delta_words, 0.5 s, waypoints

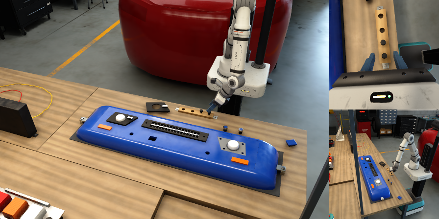R 227 993 1275, -48 86 20, 37 0 93, 51. Base. Camera 1060, -1 62 79, 100 2 0

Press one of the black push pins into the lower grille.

R left 4 down 26 away 1 close 11 B500500500
